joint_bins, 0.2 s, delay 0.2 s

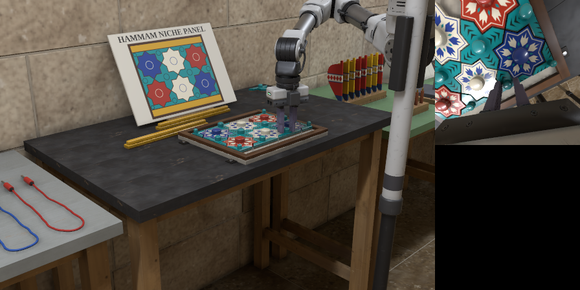R joints 12 107 -96 138 -83 73 -46, 419 267 37, 0 0 -100, -17 -99 0, 25. Torso joints 618. Base. Camera -694 1164 504, 81 -48 -34, -52 -85 -2

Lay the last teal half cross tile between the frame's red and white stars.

132 131 135 128 135 131 124 64 128 128 128 128
